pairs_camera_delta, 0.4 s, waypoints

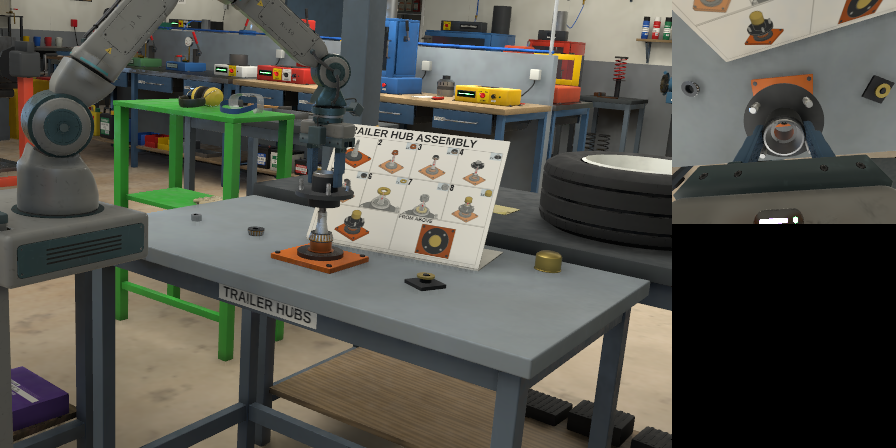R -23 -94 1717, -5 97 23, 80 18 -58, 56. Base. Camera 1290, 6 -97 -22

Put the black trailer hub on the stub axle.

position x=-2 y=+23 z=+4 grip=-10 | base forward=+0 left=+0 turn_left=+0.0
